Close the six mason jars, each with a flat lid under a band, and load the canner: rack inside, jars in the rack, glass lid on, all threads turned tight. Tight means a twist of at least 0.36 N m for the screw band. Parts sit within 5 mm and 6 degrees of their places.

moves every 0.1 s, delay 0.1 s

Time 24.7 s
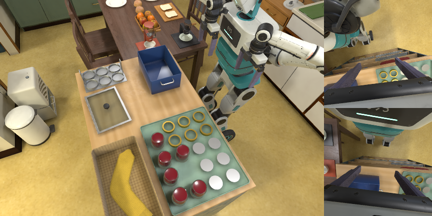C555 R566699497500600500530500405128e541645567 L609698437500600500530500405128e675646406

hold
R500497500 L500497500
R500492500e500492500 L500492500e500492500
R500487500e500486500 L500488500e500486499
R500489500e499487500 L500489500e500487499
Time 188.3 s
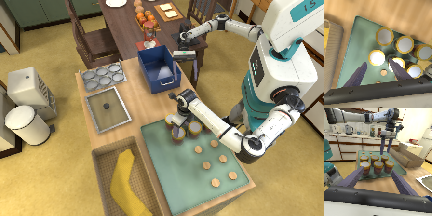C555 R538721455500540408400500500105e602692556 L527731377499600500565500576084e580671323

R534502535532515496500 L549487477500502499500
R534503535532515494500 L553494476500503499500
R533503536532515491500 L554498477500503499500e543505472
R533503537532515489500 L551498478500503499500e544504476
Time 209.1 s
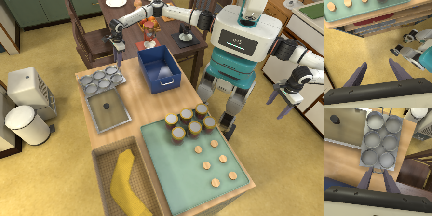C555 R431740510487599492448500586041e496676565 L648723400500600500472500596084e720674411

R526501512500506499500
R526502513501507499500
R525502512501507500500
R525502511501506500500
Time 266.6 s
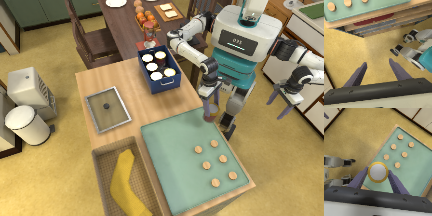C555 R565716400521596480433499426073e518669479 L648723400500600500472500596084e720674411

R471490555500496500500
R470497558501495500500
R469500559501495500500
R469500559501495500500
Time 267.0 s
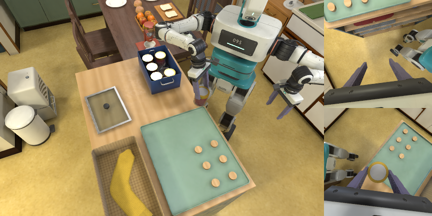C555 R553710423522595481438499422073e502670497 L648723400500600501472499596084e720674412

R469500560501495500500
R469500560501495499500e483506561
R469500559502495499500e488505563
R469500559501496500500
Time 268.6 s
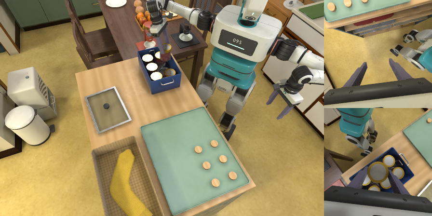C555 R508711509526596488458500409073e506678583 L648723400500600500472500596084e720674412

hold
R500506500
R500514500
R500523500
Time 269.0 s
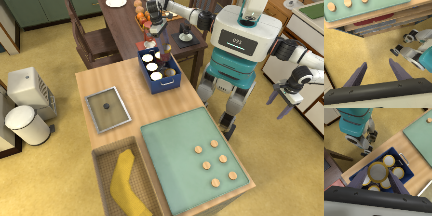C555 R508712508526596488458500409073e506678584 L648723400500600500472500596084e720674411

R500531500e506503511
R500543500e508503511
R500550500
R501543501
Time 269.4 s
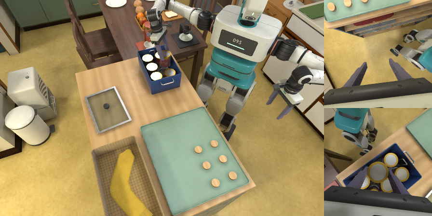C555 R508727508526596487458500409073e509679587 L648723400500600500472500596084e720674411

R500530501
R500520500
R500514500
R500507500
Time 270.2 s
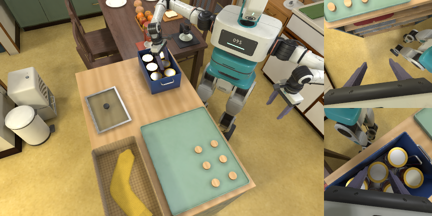C555 R508744508526596488458500409083e511678589 L648723400500600500472500596084e720674411

hold
hold
hold
hold
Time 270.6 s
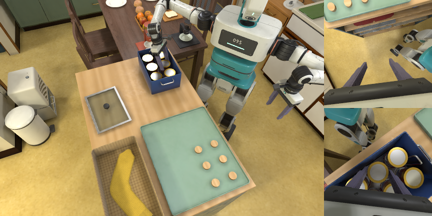C555 R508745508526596488458500409078e511678589 L648723400500600500472500596084e720674411

R500498500
R500487500
R499475499500501500500
R493470494499506499500
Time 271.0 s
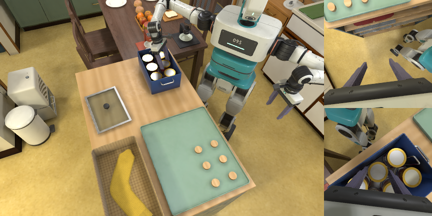C555 R508741508526596488458500409078e511678589 L648723400500600500472500596084e720674411

R485471487499512498500
R471478476499522498500
R460487466498530497500
R455494461497534497500
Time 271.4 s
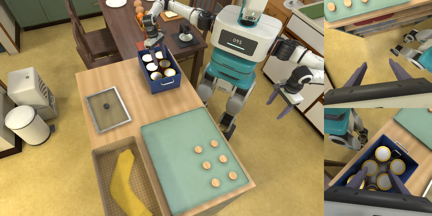C555 R499730500524595479436500423078e508678585 L648723400500600500472500596084e720674411

R453498460496536497500
R452500459496537498500
R451500459495537499500
R451501459495537500500
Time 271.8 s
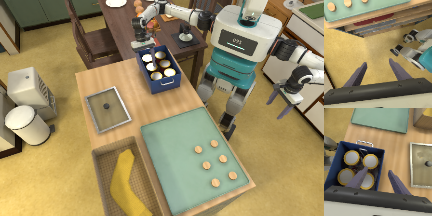C555 R478728483514592464406501467078e501680576 L648723400500600500472500596084e720674411

R451501460495538501500e488501475
R451500459495538502500e488499472 Le501497501
R450499459495537503500
R450500460495537503500
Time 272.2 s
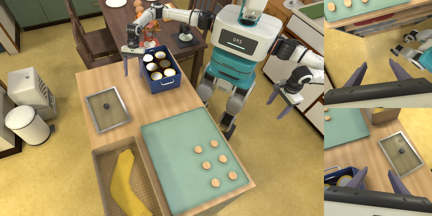C555 R457729465491590457403501523078e495680564 L648723400500600500472500596084e720673412

R451500460496537503500
R451500460496537504500
R451501461496537505500e497497440 Le499500500
R455506464497535505500
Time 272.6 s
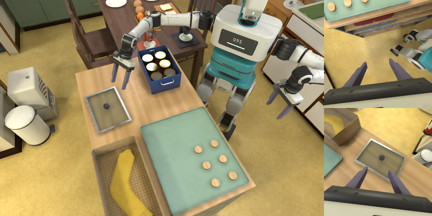C555 R435729448466587464430501571078e491682543 L648723400500600500472500596084e720673412

R459511466498531505500
R467523473499525505500
R475533480499518504500
R484535489499511503500
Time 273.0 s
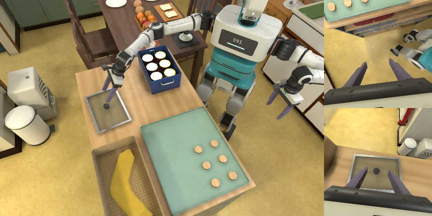C555 R420736435450584481465501594078e494682514 L648723400500600500472500596084e720674412

R493532496500505503500
R497521499
hold
hold
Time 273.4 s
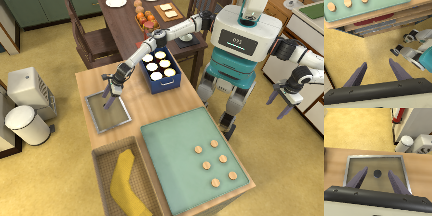C555 R416748433446583484472500596078e499687503 L648723400500600500472500596084e720674412

hold
R500513500
R500526501
R500529501
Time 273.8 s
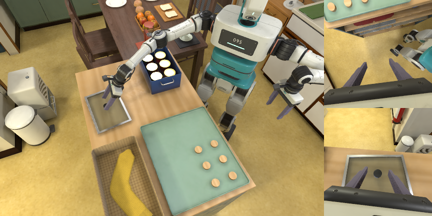C555 R417751433446583484472500596078e499688503 L648723400500600500472500596084e720674412

R500524500
R500514499
R500505500500500500460
R500500500500500500460
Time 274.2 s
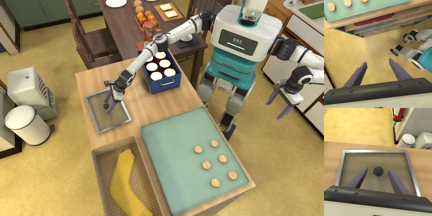C555 R417760433446583484472500596078e500693501 L648723400500600500472500596084e720674412

R500500500500500500460
R500500500500500500461
hold
hold
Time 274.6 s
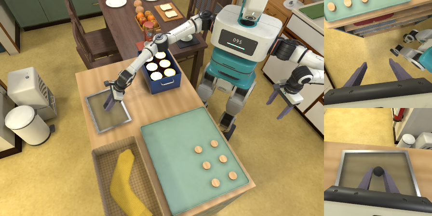C555 R416760433446583484472500596036e501693501 L648723400500600500472500596084e720674412

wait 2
R500498499500499500500
R500486499500491500500
R500470499500481500500
R499452500499474500500
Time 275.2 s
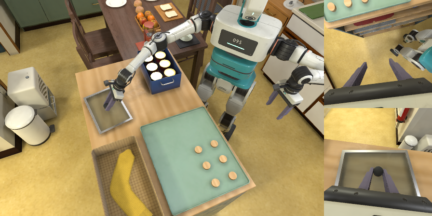C555 R417757433448583480463500593035e499693504 L647723400500600501472499596084e720674412

R502441500499468500500
R505439504499466501500
R511444509499466501500
R521455518499467501500
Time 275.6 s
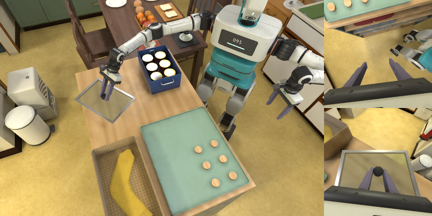C555 R419735435465583457423501564035e493685518 L648723400500600501472500596084e720674412

R530466526499467501500
R537479533499466501500
R542488536499465500500
R543493537500465500500
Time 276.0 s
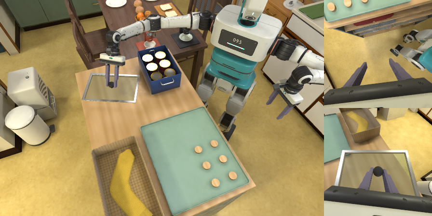C555 R432724447490583445401500517035e491683534 L648723400500600501472500596084e720674412

R543494537500464500500
R544494537499464500500
R544495538499465500500
R543495538500465500500
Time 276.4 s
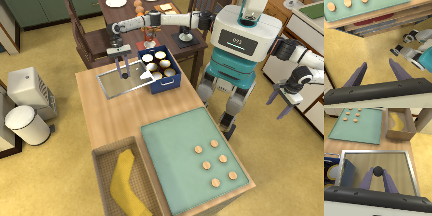C555 R451723463520583448407499463035e491684547 L648723400500600501472500596084e720674412

R543495538500465499500
R544495538500464499500
R544495539500464499500
R543495539500464499500
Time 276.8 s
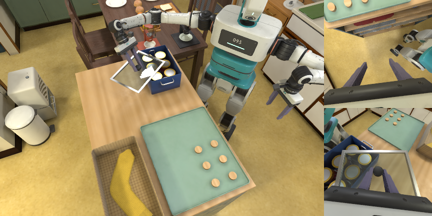C555 R467722477542583463434500425035e492684553 L648723400500600500472500596084e720674412

R542496538500465499500
R538496534499469499500
R533495530500473500500e504490514 Le500500501
R530495528500475499500e504482514 Le500500501
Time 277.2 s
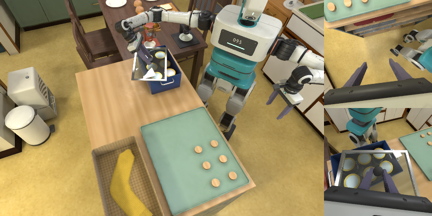C555 R487722495555583491485500401035e494684558 L648723400500600500472500596084e720674412

R528496525500477499500e504482513 Le500500501
R523497521500481499500e504486509
R512497512500490499500e502492505 Le499503499
hold
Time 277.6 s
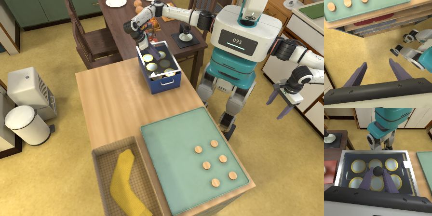C555 R498721504555583509516500401035e495677564 L648723400500600500472500596084e720673412

R500497500
hold
hold
hold
hold
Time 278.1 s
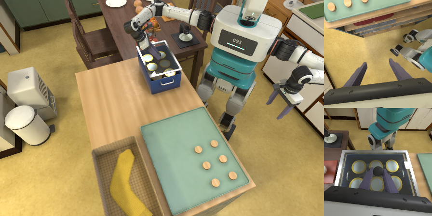C555 R498721505555583509516500401035e496676564 L648723400500600500472500596084e720674411

R501497500
hold
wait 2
R500506500500499499500
R501514499
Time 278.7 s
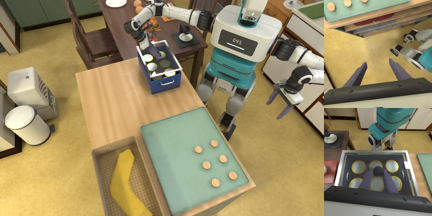C555 R498721505555583509516500401035e496676564 L648723400500600500472500596084e720674411

R501515499
R500512500
R500510500
R500507500
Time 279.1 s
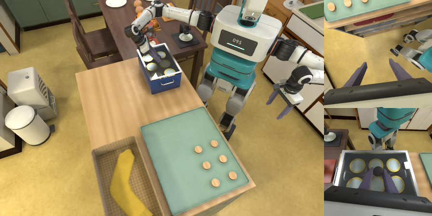C555 R498728504555583509517500402035e496677564 L648723400500600500472500596084e720674411

R500503500501500500500
R500502500
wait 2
R499498500
hold
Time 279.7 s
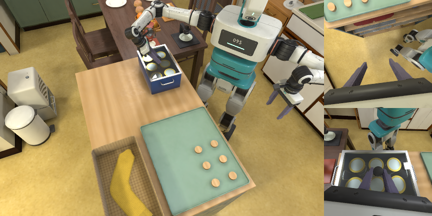C555 R498729504555583510517500402035e496678564 L648723400500600500472500596084e720674411

hold
hold
R501500500500500500517
hold
hold
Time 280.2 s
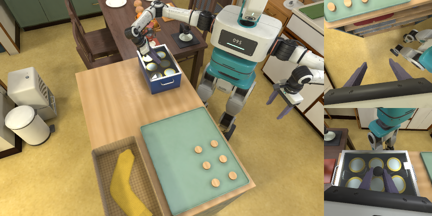C555 R498729504555583510517500401035e496678564 L648723400500600500472500596084e720674411

hold
hold
R500492500
R500480500500500501500
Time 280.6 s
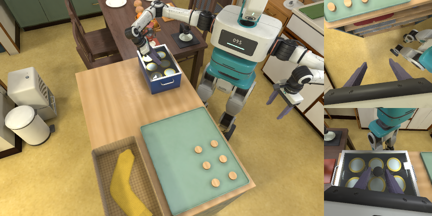C555 R498729504555583510517500402052e496678564 L648723400500600500472500596084e720674411

R502471495500501502500
R505468487500502502500
R509472471499504504500e496485484
R514480456499507507500e495483478
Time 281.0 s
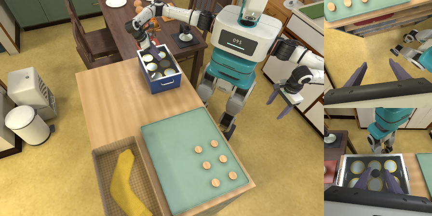C555 R499718502553584508516500401052e495676562 L648723400500600500472500596084e720674411

R518488446500509510500e494485470
R519494441499510510500e495485466
R519497439499510510500
R519498440499510511500
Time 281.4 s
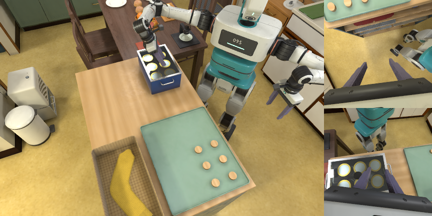C555 R506712479542591502503501400052e493668550 L648723400500600500472500596084e720674411

R519498440500510511500
R519498441500510510500
R516499450500508508500e509484457
R511499462499506507500e510486467
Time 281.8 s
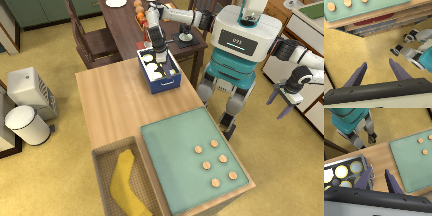C555 R515711453527596498489501401052e494661528 L648723400500600500472500596084e720674411

R506499478499504504500
R502500492
hold
hold
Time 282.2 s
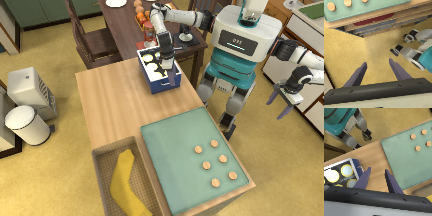C555 R518711443521598497483501402052e497657518 L648723400500600500472500596084e720674411

hold
hold
hold
R499501500
hold
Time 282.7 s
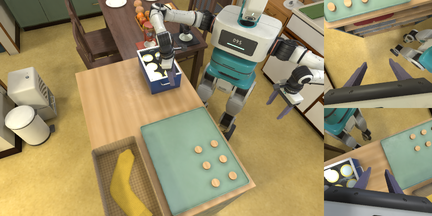C555 R518711443521598496483500402052e496657519 L648723400500600500472500596084e720674411

hold
hold
hold
hold
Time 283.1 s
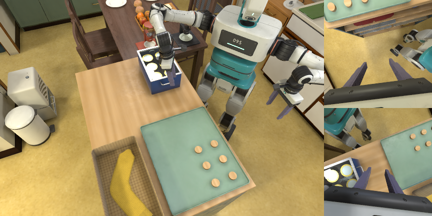C555 R518711443521598496483500402052e496658519 L648723400500600500472500596084e720674411

hold
hold
hold
hold
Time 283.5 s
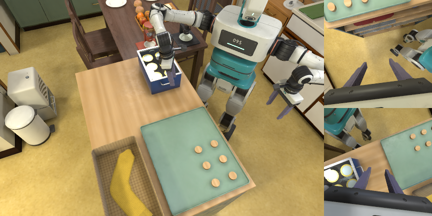C555 R518711443521598496483500402052e496658519 L648723400500600500472500596084e720674411

done
